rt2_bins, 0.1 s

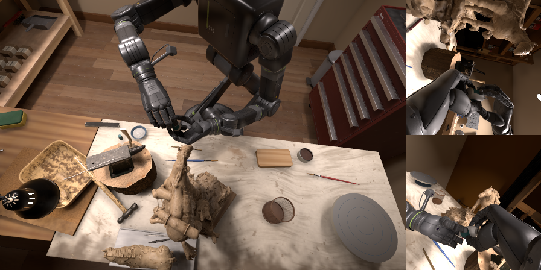R 455 210 253, -4 40 -91, 27 88 38, 22, tips 15 27 124, 21 63 125, 3 63 126, -12 56 122, -28 58 109. L 451 216 237, 49 -60 63, -86 -24 44, 16, tips 15 -25 124, 16 -69 125, 6 -43 73, -10 -40 67, -22 -39 59. Camera 613 511 785, -34 -33 -88, -77 63 6

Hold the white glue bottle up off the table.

0 128 128 128 128 128 128 237 128 128 128 128 128 128 128 128 128 128 128 128 128 128 128 128 128 128 128 128 128 225 128 127 128 128 128 128 128 128 128 128 128 128 128 128 128
